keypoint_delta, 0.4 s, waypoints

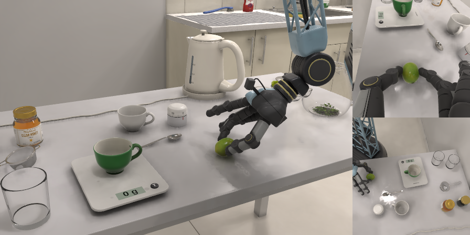R 140 414 801, -72 69 -11, -20 -6 98, 37, tips 0 -33 176, 30 118 163, 0 27 177, -30 118 163. Camera 1202, 0 40 92, 100 -1 0

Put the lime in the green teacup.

R500490500496500515503502485t500511497i500487509m500485496r500487509
